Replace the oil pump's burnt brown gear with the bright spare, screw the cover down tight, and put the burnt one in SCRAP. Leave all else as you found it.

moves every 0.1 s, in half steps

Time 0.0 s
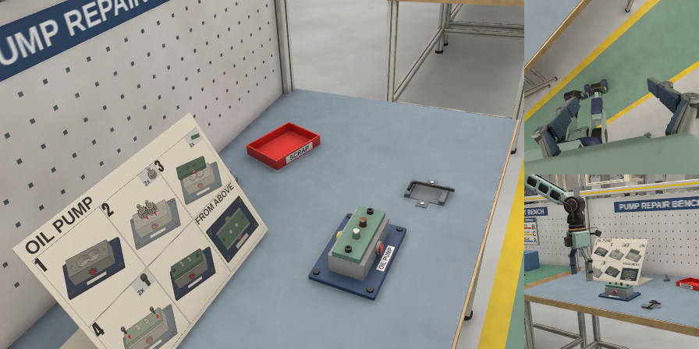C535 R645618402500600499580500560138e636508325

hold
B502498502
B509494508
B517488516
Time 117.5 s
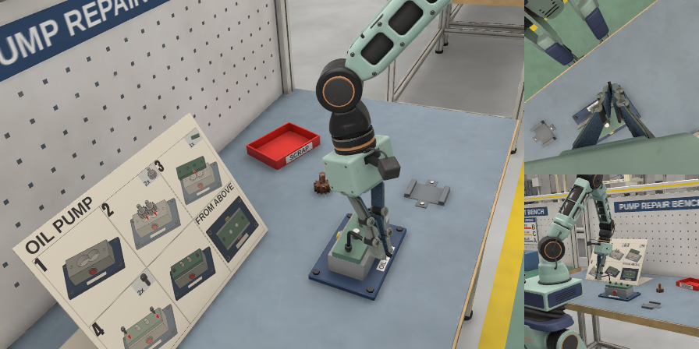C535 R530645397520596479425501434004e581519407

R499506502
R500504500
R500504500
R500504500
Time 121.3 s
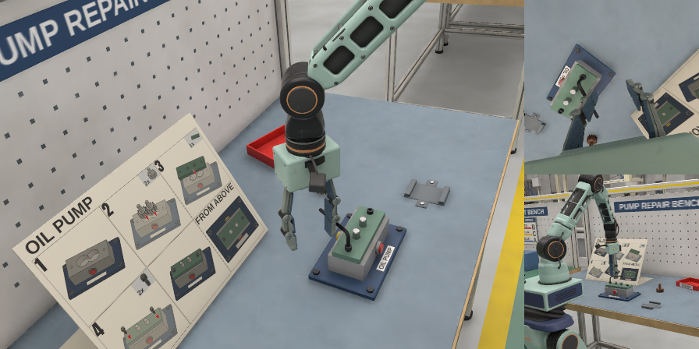C535 R504650416500600500408500460066e569524405

R584500516
R579500475500496500500
R565500442500494500500
R530500421501494498500
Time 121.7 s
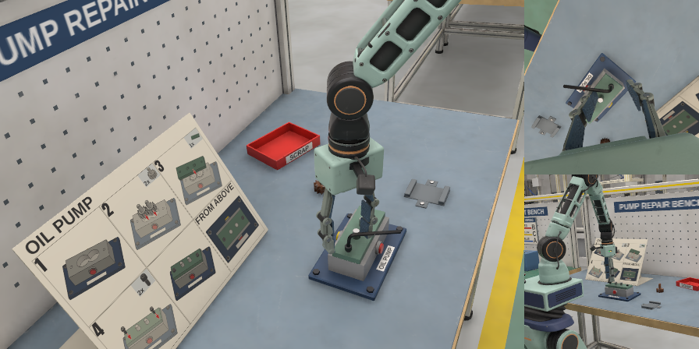C535 R520650409499600500410499457066e579516401

R495500412500494497500
R454500427498494499500
R429502454498494499500
R418502491498494499500
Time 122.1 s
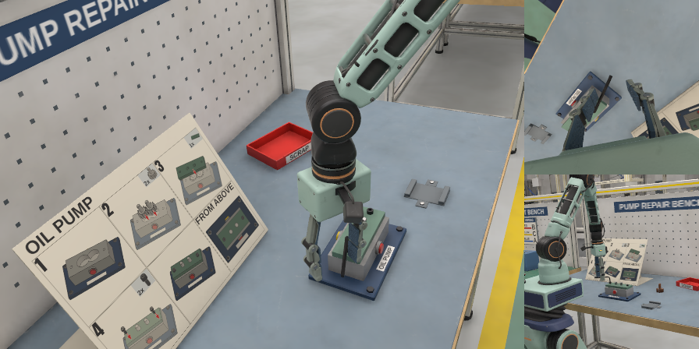C535 R511650396500600500412500453066e573517396

R422500528500494500500
R446500561499494502500
R477500580499496502500
R518500581500496503500
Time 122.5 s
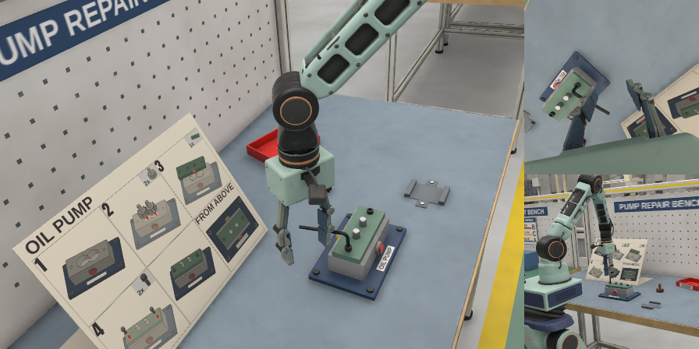C535 R500650409500600500414500450066e567524404

R553500568502494501500
R579498533502494501500
R586498497500494500500
R574500458500494500500
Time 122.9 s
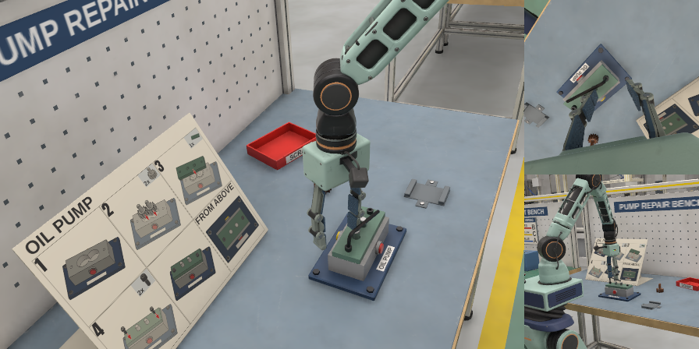C535 R516650413499600500416499445066e578519405

R549500429501494498500
R511500415501496498500
R476500417500496497500
R442500441498494499500
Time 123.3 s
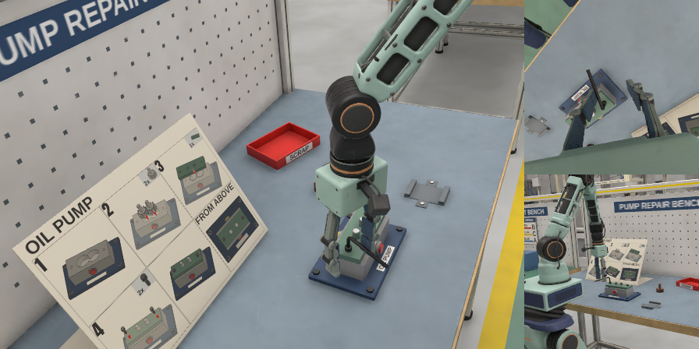C535 R518650398500600501418500443066e578515397

R422502468498494499500
R420502508498494499500
R430500546499494502500
R461500574499494502500
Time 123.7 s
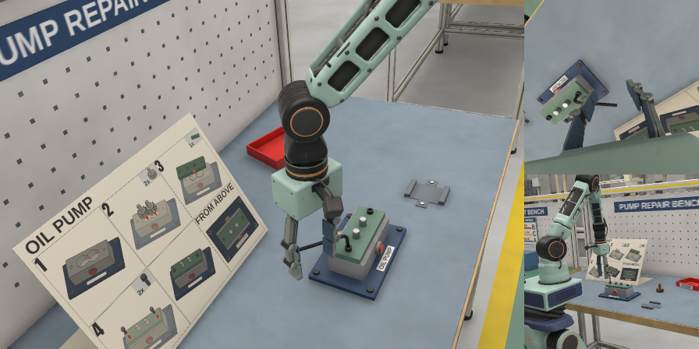C535 R501650401500600500421500439066e568522401

R497500584
R536500575500496503500
R564498554502494501500
R582498517502494501500
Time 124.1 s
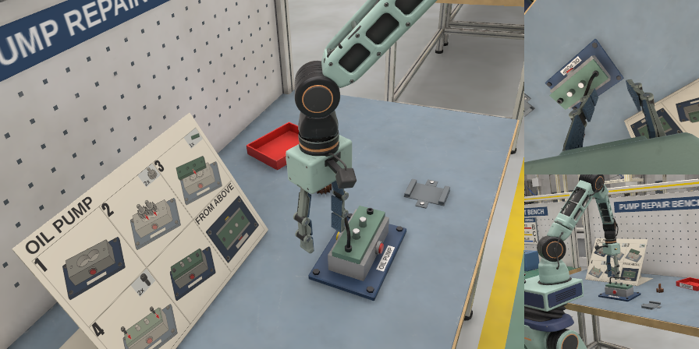C535 R510650415500600500423500436066e574523407

R583500479500494500500
R563500443500494500500
R536500420501494498500
R497500414500494497500
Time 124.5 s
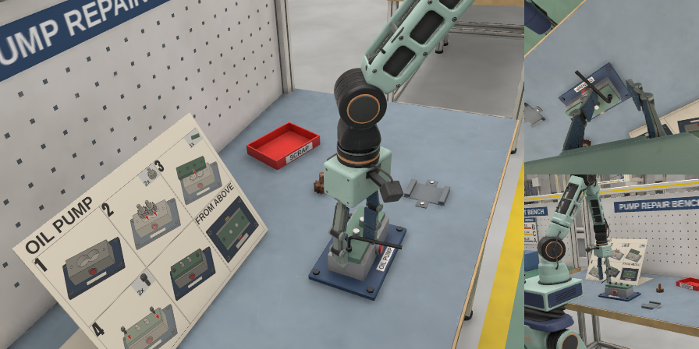C535 R521650402499600501426500432066e581515400

R461500425498494499500
R431502455498494499500
R418502486
R423500527500496500500
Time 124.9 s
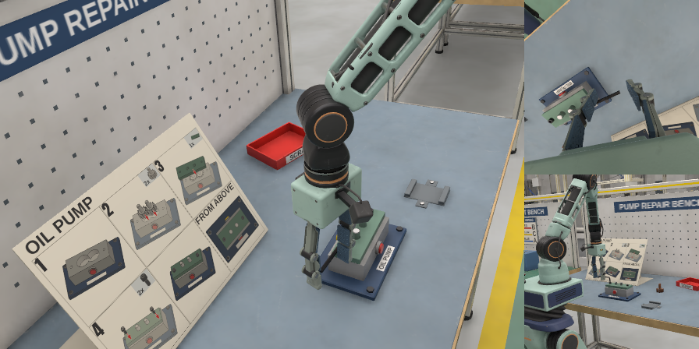C535 R509650394500600500429500430066e572519399

R441500560500494500500
R479500581499494502500
R514500583500494503500
R551498567500494503500
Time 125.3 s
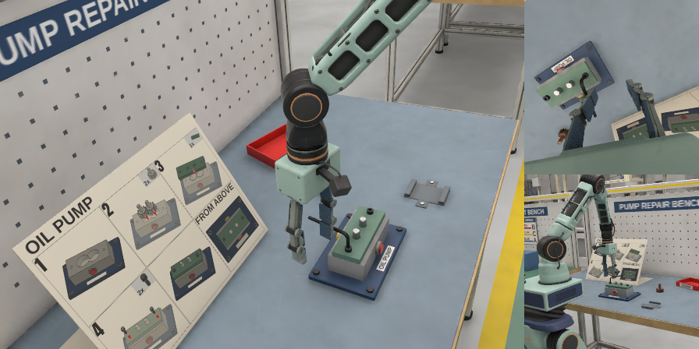C535 R504650410500600500432500426066e571524407

R577498539502494501500
R585500498502494501500
R578500463500496500500
R553500443500496497500
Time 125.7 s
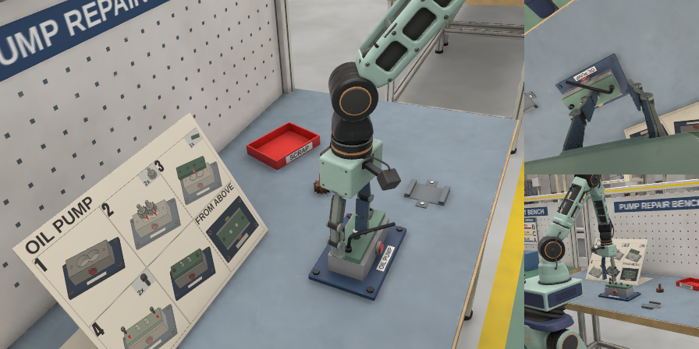C535 R521650408499600500435500424066e582517404

R527500437501496498500
R505500444500496500500
R497500461498498499474
R503502481495498493500
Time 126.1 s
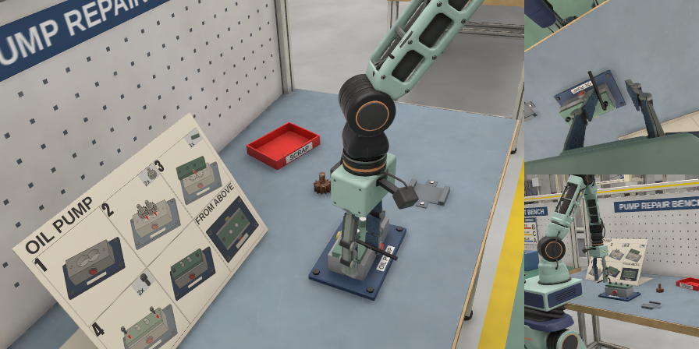C535 R523650398500600500437500422058e582515399

R517502499491500489460
R533504504487500484461
R542504506484500481500
R536502504486500483500
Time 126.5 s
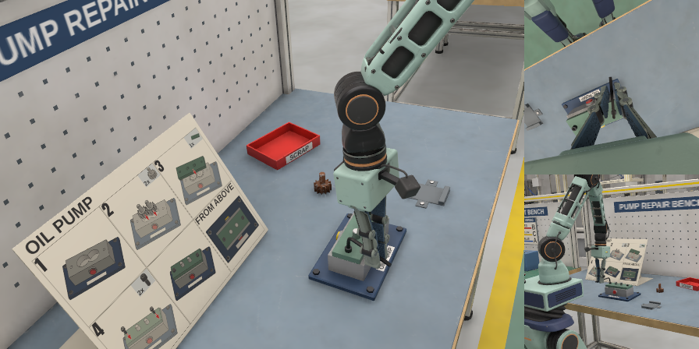C535 R530651399512599491437500422014e582517404

R526502503490500487500
R514502502495500493500
hold
hold
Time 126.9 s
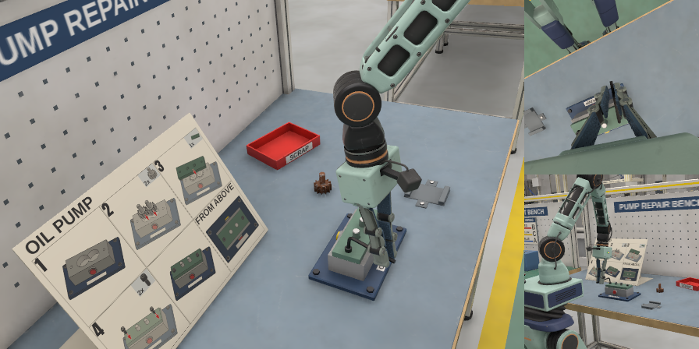C535 R532651399516598487437500422014e582519407

R500500500500500500486
hold
hold
hold
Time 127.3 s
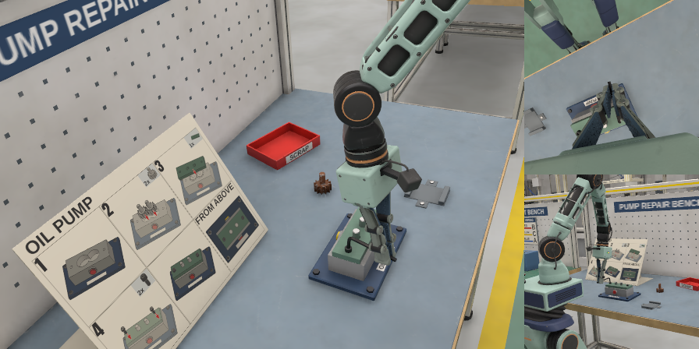C535 R532651399516598487437500422005e582519407

hold
hold
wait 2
R495496496497508495500
R490494494494518492500
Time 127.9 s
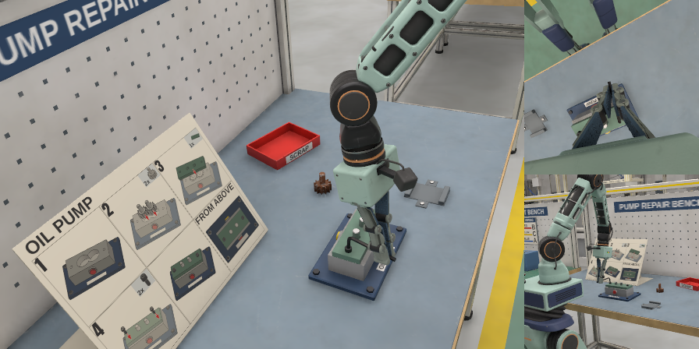C535 R532650399518597485434501425004e582519408

R483496489492532494500
R477496484494546498500
R471498481496554499500
R470500483500556500500
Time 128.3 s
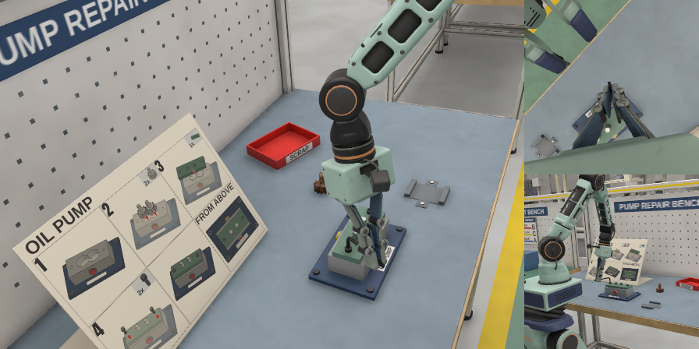C535 R527649395514596476412501452004e580521409

R468500486500556500500
R465500489499558502500
R464500493500558503500
R463500495500558503500
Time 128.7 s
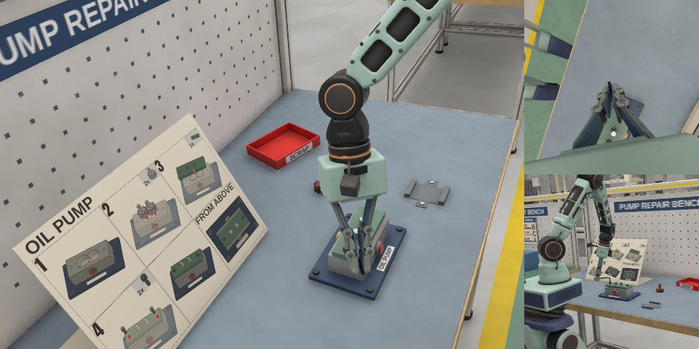C535 R520649393503596473400501492004e579520406

R462500499500558503500
R461500503500560503500
R461500506502560501500
R461500512502560501500
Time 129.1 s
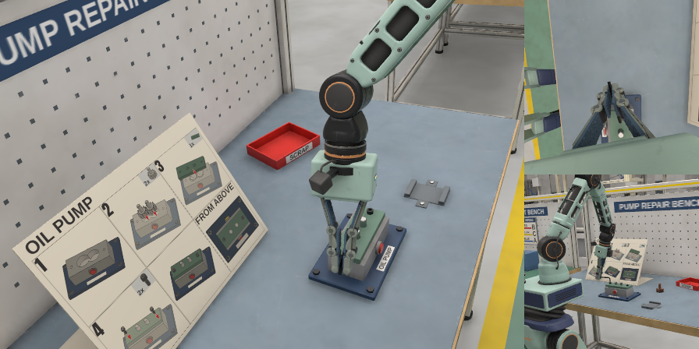C535 R513649394492596474406502534004e578519404

R462500515500562503500
R463500519502562504500
R465500523503562503500
R465500526502562501500
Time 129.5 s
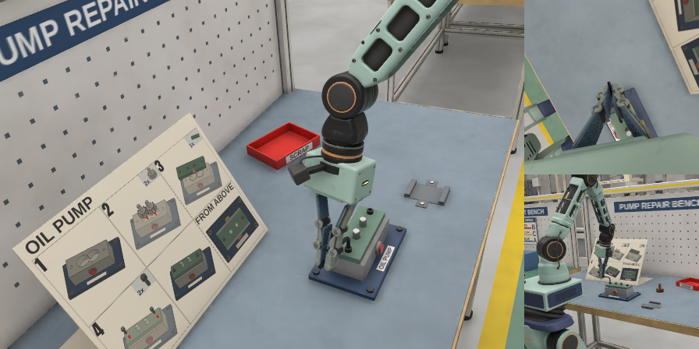C535 R508649398482596479428502570005e577517400

R467500533503564503500
R469500537503564503500
R472500539503564503500
R474500546503566503500
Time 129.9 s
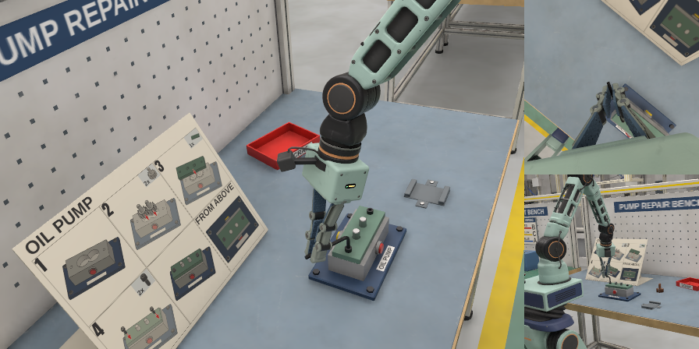C535 R504649403476596488464503593007e575516395

R479500550505566504500
R483500551505564504500
R488500555506564502500
R492500559506566502500
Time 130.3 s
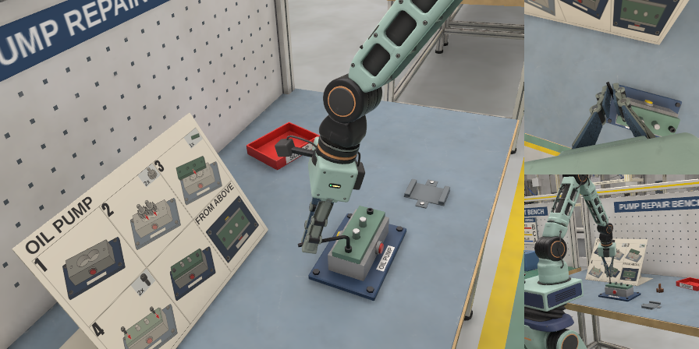C535 R502649409474596499505503600008e572515389

R499500560506566502500
R505500562506568502500
R513500563506568500500
R518500562506566500500
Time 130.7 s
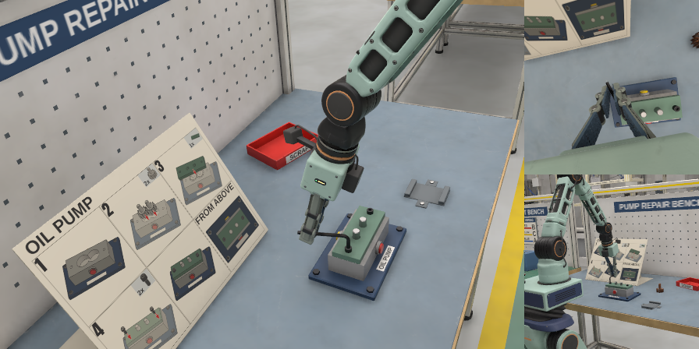C535 R502649414475596508542503591010e569514382

R524500562506566500500
R531500560506566500500
R536500557507564498500
R541500553505562497500
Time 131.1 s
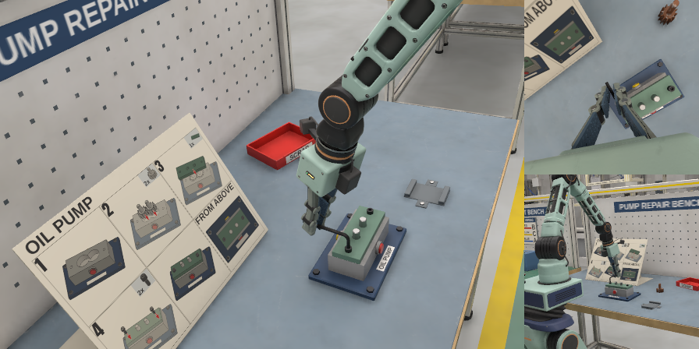C535 R505649420481596519578503563011e565515373

R541500548505552497500
R541502542505538497500
R536502538504526495500
R534502534504516495500
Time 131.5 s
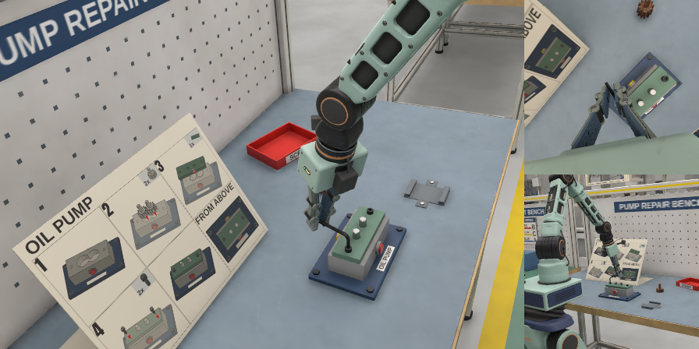C535 R507649422484596522588503548012e562516369

hold
hold
R524502528505496494500
R516502521505480494500
R505502512505464497500
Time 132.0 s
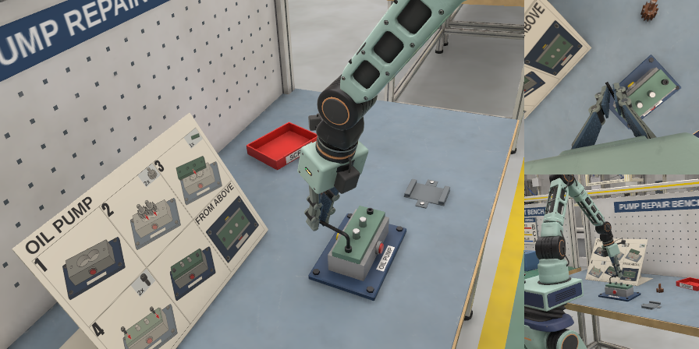C535 R507649422484596522585502553010e563516371

R496500505505456497500
R491500498504458498500
R486500491503466500516
R490498494503480500500
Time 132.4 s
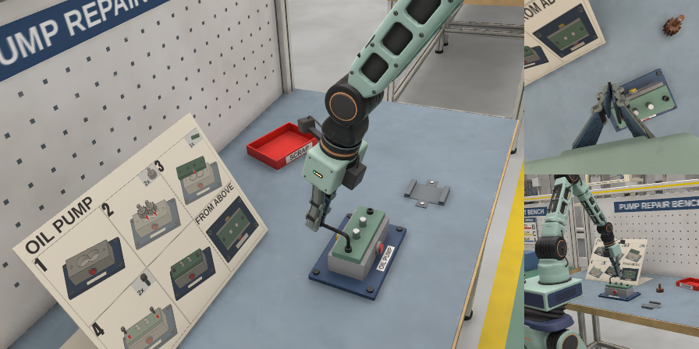C535 R505649421477596517562501578008e567515377

R497500497
hold
R502502501498500499500
R503502500493500499500
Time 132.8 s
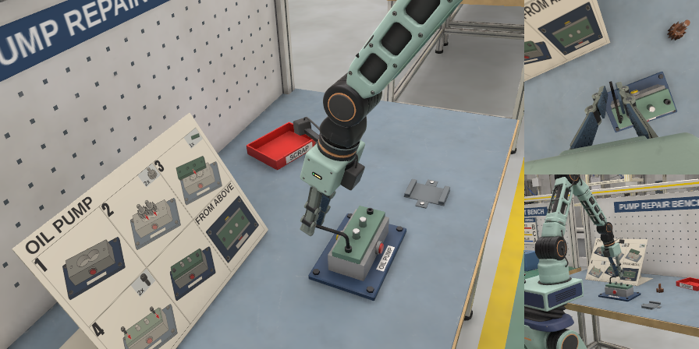C535 R504649421478596517560500580022e566515377

R506502500484498500500
R508502499473498501500
R511504499465496502500
R513504497458496504500e517518579
